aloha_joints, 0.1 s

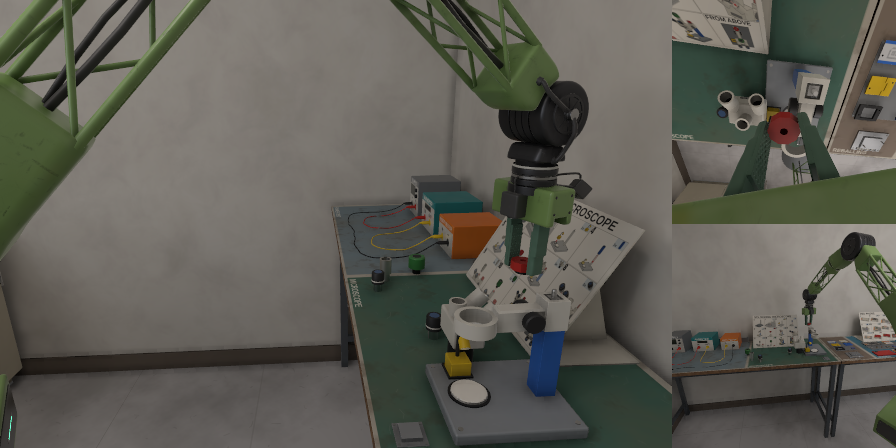R joints 10 38 90 0 52 -2, 898 -143 222, 0 1 -100, -14 -99 -1, 34. Torso joints 641. Base. Camera 307 -531 498, 51 81 -29, 84 -54 -2
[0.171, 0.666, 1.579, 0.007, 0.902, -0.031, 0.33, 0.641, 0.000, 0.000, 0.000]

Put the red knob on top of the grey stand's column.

[0.207, 0.682, 1.525, -0.006, 0.939, -0.046, 0.21, 0.641, 0.000, 0.000, 0.000]
